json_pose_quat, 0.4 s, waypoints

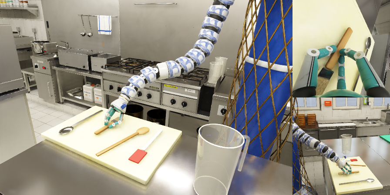R 848 -28 48, 64 35 -68, 72 -60 36, 13, tips 0 -22 146, 2 2 144, -15 10 146. Camera 915 908 585, -27 -89 -38, -96 28 3
{"arm": {"position": [0.848, -0.028, 0.048], "rotation": [0.001, 0.801, 0.448, 0.397], "gripper": 0.013, "thumb": [0.000, -0.022, 0.146], "index": [0.002, 0.002, 0.144], "middle": [-0.015, 0.010, 0.146]}}

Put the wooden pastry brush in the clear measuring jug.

{"arm": {"position": [0.847, -0.028, 0.049], "rotation": [0.008, 0.804, 0.442, 0.397], "gripper": 0.010, "thumb": [0.000, -0.020, 0.145], "index": [0.003, 0.002, 0.145], "middle": [-0.015, 0.007, 0.146]}}
